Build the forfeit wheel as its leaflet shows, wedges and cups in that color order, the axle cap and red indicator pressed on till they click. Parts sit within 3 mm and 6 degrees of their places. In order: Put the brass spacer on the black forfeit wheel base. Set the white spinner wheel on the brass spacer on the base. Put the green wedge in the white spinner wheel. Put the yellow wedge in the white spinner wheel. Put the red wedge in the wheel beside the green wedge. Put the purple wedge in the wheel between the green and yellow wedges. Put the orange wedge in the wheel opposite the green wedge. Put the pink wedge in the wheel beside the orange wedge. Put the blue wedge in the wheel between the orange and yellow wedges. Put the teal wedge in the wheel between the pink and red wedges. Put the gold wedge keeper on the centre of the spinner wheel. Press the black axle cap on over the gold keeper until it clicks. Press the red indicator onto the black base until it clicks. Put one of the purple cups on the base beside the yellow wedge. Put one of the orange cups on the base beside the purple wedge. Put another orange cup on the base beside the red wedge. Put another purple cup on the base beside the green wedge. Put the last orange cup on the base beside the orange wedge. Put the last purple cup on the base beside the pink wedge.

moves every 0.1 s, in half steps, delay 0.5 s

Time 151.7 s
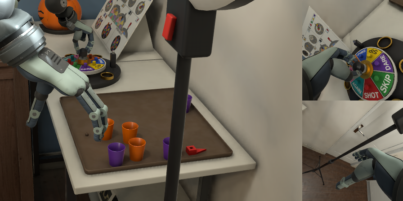C526 R477588406500600500600500490081t513490603i518589604m503590605r489590602e424532462 L453654657501600500424501435022t512481604i521446605m504447605r492464547e437552605

L498520498
L498522498
L498522498
hold
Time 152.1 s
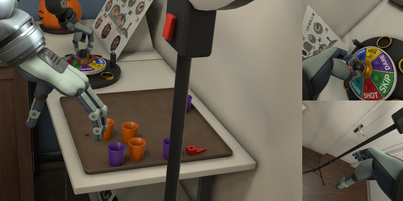C526 R477588406500600500600500490081t513490603i518589604m503590605r489590602e424532461 L453654657501600500424500435022t511481604i521446605m504447605r492464547e437552606

hold
hold
L498510496
L498502496
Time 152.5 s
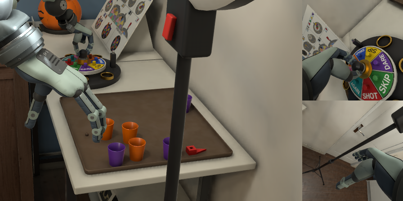C526 R477588406500600501600500490081t513490603i518589604m503590605r489590602e424532462 L453655658502600501424502435021t512481604i518446605m505448605r492464547e437554607

L498496496
L498492496
L498492496
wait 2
Lt502481495i500509497m500509496
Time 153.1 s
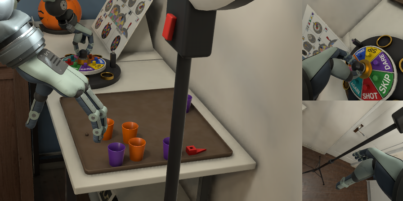C526 R477588406500600500600500490081t513490603i518589604m503590605r489590602e424532461 L453655658501600500424501435021t512481604i518446605m505448605r492464547e437553606

Lt500501500i500501500m500501500
Li500499500m500499500
hold
Lt500500499i499500500m500499500
Li499499500
Lt500504499i499496499m500496499
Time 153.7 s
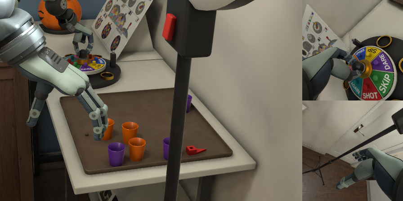C526 R477587407500600500600500490081t513490603i518589604m503590605r489590602e424532461 L453655658501600500424500435022t512481604i518445605m505447605r492464547e437553606

Lt501506500i501491499m500489499r500501504
Lt501504501i502492500m500488499
Lt501500501i502496501m500493500r500501505
L498490500m500499500r500501505
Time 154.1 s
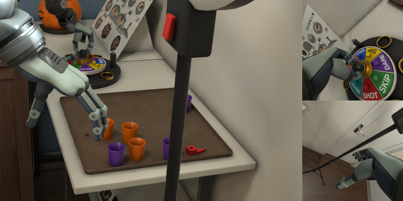C526 R477588406500600500600500490081t513490603i518589604m503590605r489590602e424532461 L453654657501600499424500435027t511484604i518443606m505445606r492464547e437552606

L498478500m500502500
L504460488500504500500
L517444471500512500500r500500501
L532450451502520500500
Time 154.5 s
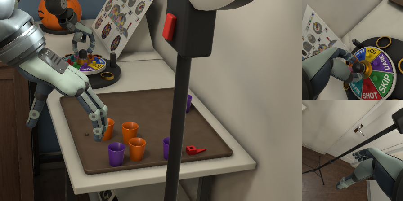C526 R477588406500600500600500490081t513490603i518589604m503590605r489590602e424532461 L453654657501600499424500435041t512488604i519435605m505434605r492465551e437552605

L545476430502530498500
L553498418500536500500t500497500i500502500m500503500
L555506416498536500500t501493499i500505499
L555508416500536500500t500499500i500502500m500501500
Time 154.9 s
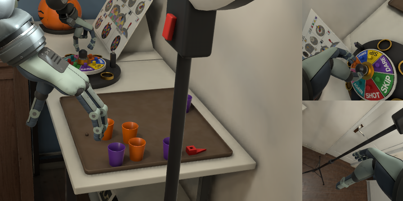C526 R477588406500600500600500490081t513490603i518589604m503590605r489590602e424532461 L456645654501600499421500439038t512486605i519436606m505435605r492466555e437548600

L555506416500538498500t500497500i500503500m500501500
L555506416500538500500t500501500i500499500
L553506414500536500500
L555506414500536500500
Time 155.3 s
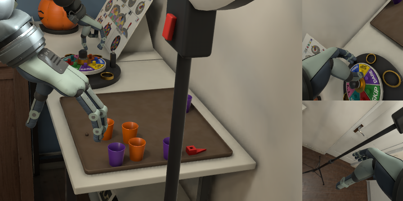C526 R477588406500600500600500490081t513490603i518589604m503590605r489590602e424532462 L467645637501600500408500461031t513483604i519439605m505438605r492466555e440544592

L555506416500538498500
L555506416498538498500
L555506416498536500500
L555504418500536500500
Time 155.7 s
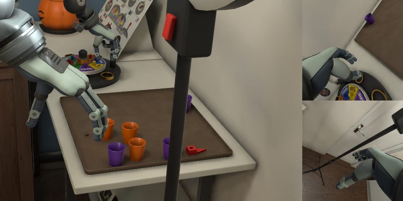C526 R477588406500600500600500490081t513490603i518589604m503590605r489590602e424532462 L478646621500600500401500484031t513482604i519439605m505438605r492466555e445544585

L555506416500536500500
L555506416500538500500e532518459
L555506418500538498500
L555506416500536498500
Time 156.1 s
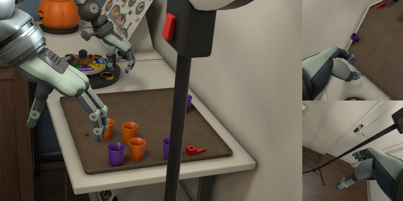C526 R477588406500600500600500490081t513490603i518589604m503590605r489590602e424532462 L490648603501600500401501511032t513483604i519439605m505438605r492466555e450545578

L555506416500536500500
L555506418500536500500
L555506418500536498500
L555506416500536498500
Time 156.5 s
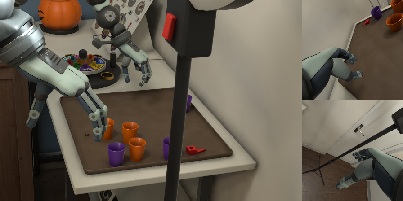C526 R477588406500600500600500490081t513490603i518589604m503590605r489590602e424532462 L504650583500600500409500541032t513483604i519439605m505438605r492466555e456548570

L555506416498538500500
L555506418498538500500
L555506420500536500500
L555506418500536498500
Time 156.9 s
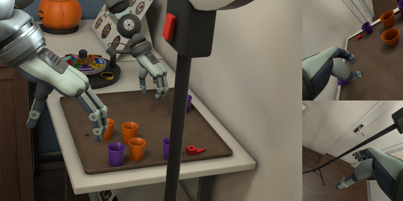C526 R477588406500600500600500490081t513490603i518589604m503590605r489590602e424532462 L514651568500600500421500561032t513483604i519439605m505438605r492466555e461553563

L555508418500536498500
L549518426500534500500
L540538440500528500500
L528548461500518498500
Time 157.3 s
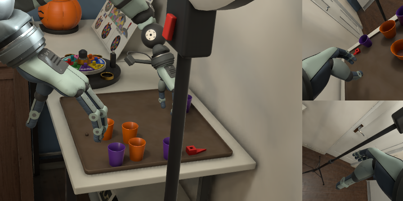C526 R477588406500600500600500490081t513490603i518589604m503590605r489590602e424532462 L527653550500600500441500580032t513483604i519439605m505438605r492466555e467562560

L513542482
L502526496498502498500
hold
L496500500
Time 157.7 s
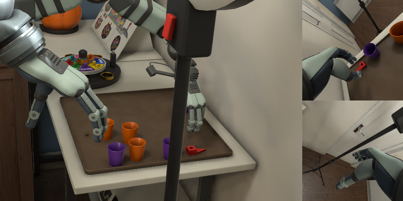C526 R477588406500600500600500490081t513490603i518589604m503590605r489590602e424532462 L538659532499600501464499593032t513483604i519439605m505438605r492466555e473578559

hold
hold
hold
hold
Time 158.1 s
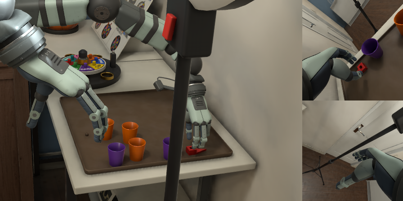C526 R477588406500600500600500490081t513490603i518589604m503590605r489590602e424531462 L539664531500600500466500594032t513483604i519439605m505438605r492466555e475586560

L496498502
hold
L496500502
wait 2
L496504500
L496512500502500500500
L496518498
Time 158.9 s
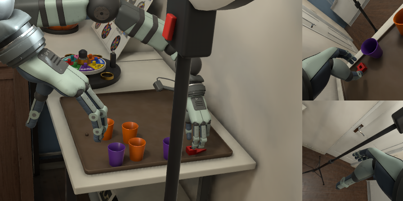C526 R477588406500600500600500490081t513490603i518589604m503590605r489590602e424532462 L539664531500600500466500594032t513483604i519439605m505438605r492466555e475586560

L496520498t500499500i500501500m500501500
L496518500t500496500i500505500m500505500
L496514500
L496508500t500496500i500505500m500505500
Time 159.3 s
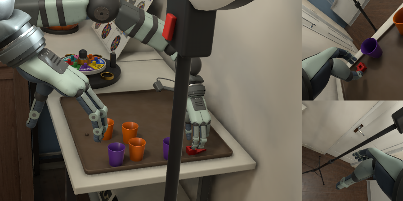C526 R477588406500600500600500490081t513490603i518589604m503590605r489590602e424532462 L539665531500600500465500594032t513483604i519439605m505438605r492466555e475586560

Lt500497500i500505500m500505500
Lt500497500i500505500m500505500
Lt500497500i500505500m500505500
Lt499500500i500501500m501500500
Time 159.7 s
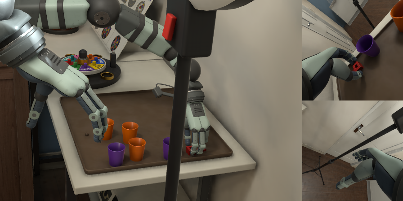C526 R477588406500600500600500490081t513490603i518589604m503590605r489590602e424532462 L539670531500600501466499594028t513481604i520441605m505441605r492466555e475589560

Lt501488497i500505498m500504498r500500499
Lt502477492i499510496m500509495r500500497
Lt504469487i498514494m499514493
Lt503471488
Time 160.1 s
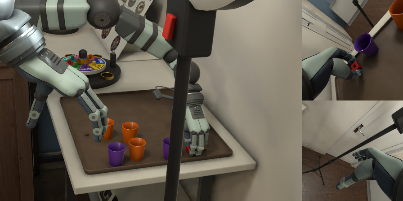C526 R477588406500600500600500490081t513490603i518589604m503590605r489590602e424531462 L539670531500600501466499594020t513479604i520447606m505446605r492466555e475589560

Li497515495m499514494r500500498
L498496500r500500498
L498484500r500500498
L496468504
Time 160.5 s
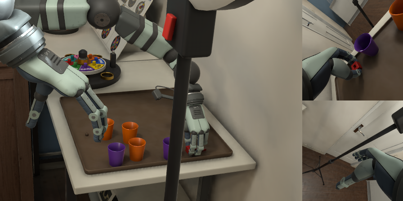C526 R477588406500600500600500490081t513490603i518589604m503590605r489590602e424532462 L539670531500600501466499594017t513477604i520447605m506447605r492466553e475589560

L489448516500490500500i499515494r500500498
L481436531500478500500
L468446559500460500500
L457468582500444500500m499513494r500499498
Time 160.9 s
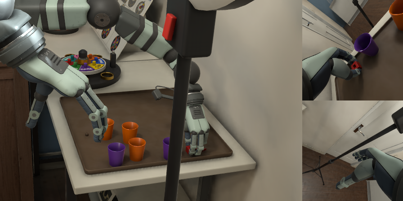C526 R477588406500600500600500490081t513490603i518589604m503590605r489590602e424532462 L539669531500600501466499594016t513476604i519447605m505447605r492466551e475589560

L452480596500436500500
L454486598500436500500e470442497
L454488596500436500500
L454486596500434500500t504473488r499499500
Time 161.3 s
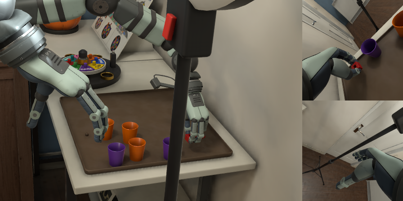C526 R477588406500600500600500490081t513490603i518589604m503590605r489590602e424531462 L537659536500600501455500589013t513474604i519449605m505449605r492466549e472573558

L452484596500434500500
L452484596502436500500
L452486596502436502500
L454486594500436502500
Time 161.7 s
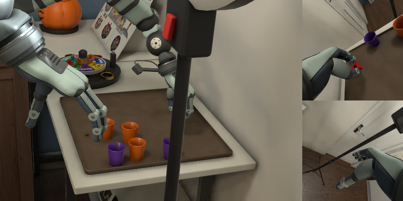C526 R477588406500600500600500490081t513490603i518589604m503590605r489590602e424532462 L528655556501600500420500560013t512474604i520449605m505449605r492465547e465559558

L454486596500436500500
L454486596502436500500
L454486596502436500500
L454484596500434500500
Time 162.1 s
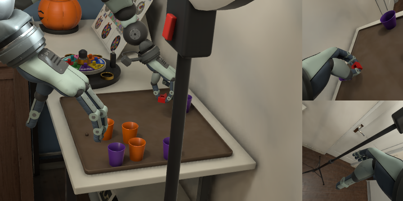C526 R477588406500600500600500490081t513490603i518589604m503590605r489590602e424532462 L518652577501600500401501516013t512474604i520449605m505449605r491464547e459551560

L454484596500434500500
L454486596500434500500
L454486594500436500500e508508508
L454486596500436500500
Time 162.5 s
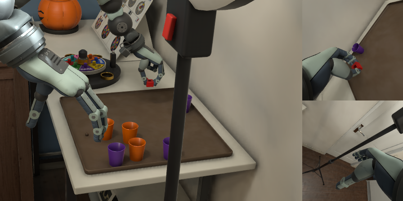C526 R477588406500600500600500490081t513490603i518589604m503590605r489590602e424532462 L509650598501600501405501469013t512474604i520449605m505449605r491464547e456547561

L454484596502436500500
L454486596502436500500
L454486596500436500500t505473488
L454484596500434500500
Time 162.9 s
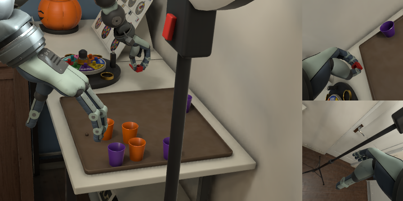C526 R477588406500600500600500490081t513490603i518589604m503590605r489590602e424532462 L500647618501600500431501428013t512474604i520449605m505449605r491464547e456547564

L454484596500434500500
L456490592500438500500
L461510579502448500500
L468532559502460500500
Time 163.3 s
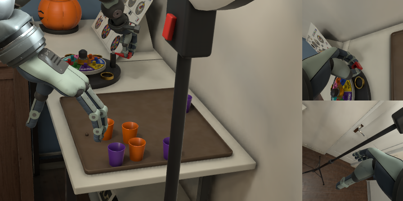C526 R477588406500600500600500490081t513490603i518589604m503590605r489590602e424532462 L490644639501600500471501404013t512474604i520449605m505449605r491464547e457549570

L481538531500478500500
L494532510500492500500
L498516500
hold
